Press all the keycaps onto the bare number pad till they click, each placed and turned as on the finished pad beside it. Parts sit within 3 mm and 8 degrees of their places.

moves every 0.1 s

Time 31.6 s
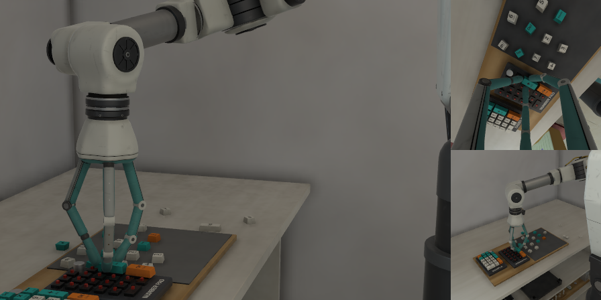C511 R456590492498600497596501471019t500485699i514507700m484508700e505499567

Rm499501500
Rt500497500
hold
hold
Rt500499500
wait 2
R501492499
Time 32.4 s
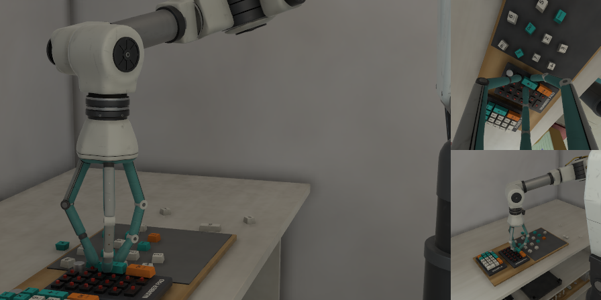C511 R456590492498600497596501471024t500481699i516509700m484509700e505499567

R501487499t500502500i497498500m503499500
R503487498t500504500i495497500m505498500
R505491496501499499500m505498500
R506496495502499498500t500504501i495497500m505497500
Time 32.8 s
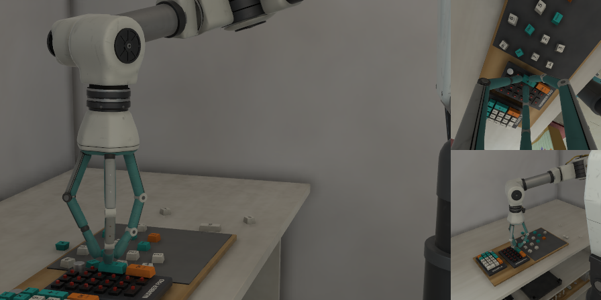C511 R457587492498600497596501471016t500485699i512507700m488507700e505498568

R506499495503500498500t500504501i495497500m505497500
R505501496t500505500i495497500m505497500
R503502498501500499500t500506500i495497500m505497500
R502505498t500506500i495497500m505497500
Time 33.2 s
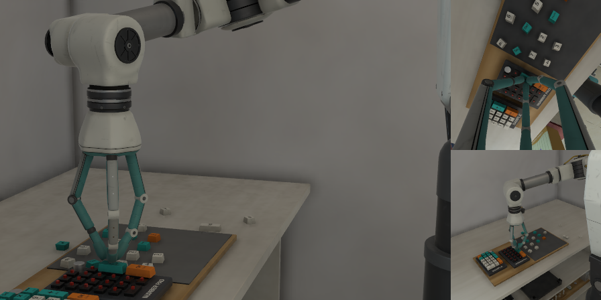C511 R458587491499600499596500471003t500490700i506503700m494504700e504498566

R502509499t500506500m504497500
R501513499t500503499i497498499m503498499
R501516499t500508497i490495496m509495496
R501517499t500513495i483491493m516491493
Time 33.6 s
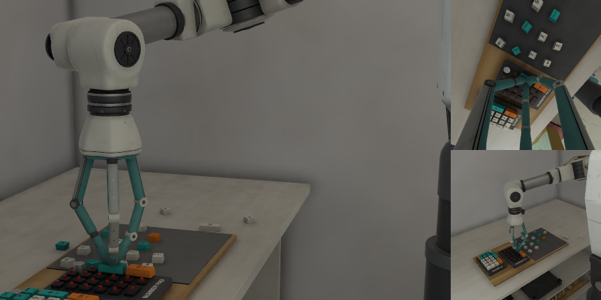C511 R458589491500600499596500471000t500494700i506502699m495503700e504499566

Rt500516494i479489491m519489491
Ri480489492
Rt500514495
hold
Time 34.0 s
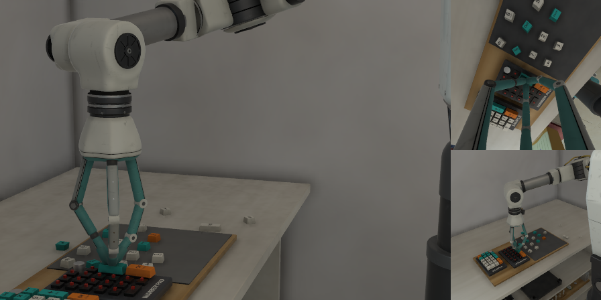C511 R458589491499600499596500471000t500495699i504502699m496503699e504499565

hold
R502502500
R500492502i481489492
R492490515t500507497i489494495m511494495
R481491531t500494499i503502499m497502499
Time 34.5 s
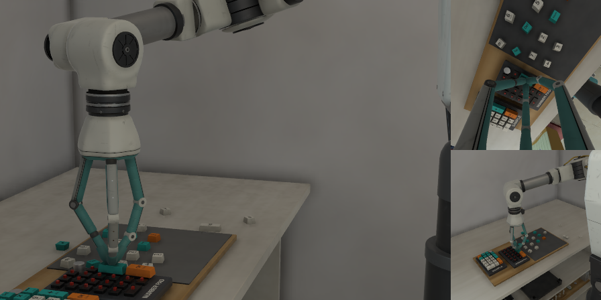C511 R458588492500600499596500472000t500495699i504502699m496503699e504498566

R471494547t500486500i512507500m488507500
R464499558500499500500t500486501i513508501m487507501e511490518
R460506562
R459512565
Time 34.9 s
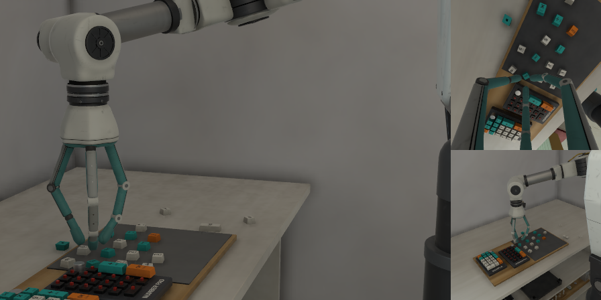C511 R447588508500600499596499472025t500480699i517509700m484509699e507496572

R459511565i501501500
R460507564501499501500m499501500
R465505556
R472507545
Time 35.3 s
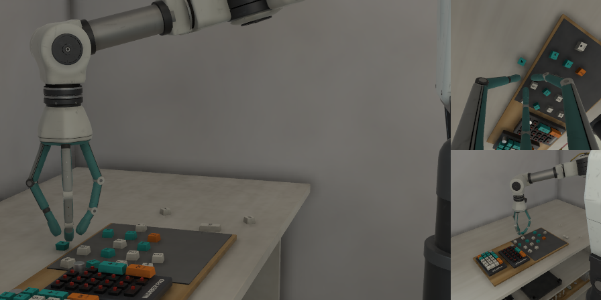C511 R434591529501600499596499473028t500480699i518510700m482510700e508496573

R482511528
R491513513
R498510504
hold
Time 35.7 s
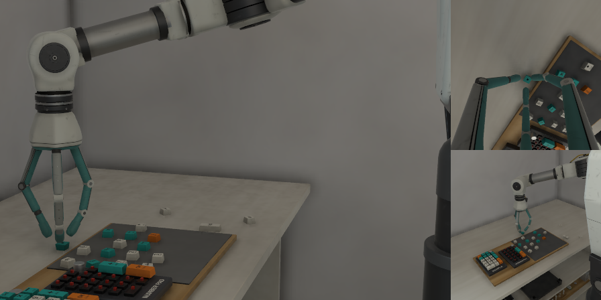C511 R429595536500600499596500473028t500480699i518510700m482510700e508497571

R501501499
hold
hold
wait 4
R499501499500499500500
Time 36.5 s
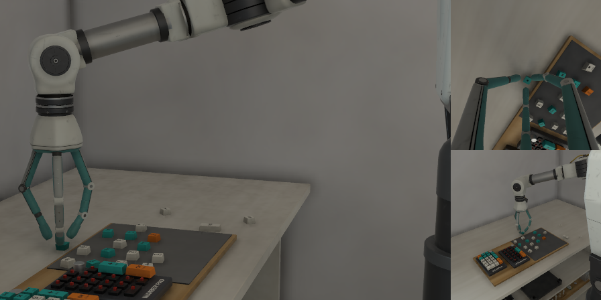C511 R429596536500600500596500473028t500480699i518510700m482510700e508498571

R499503500500498500500
R499505500
R500506499
R500505499
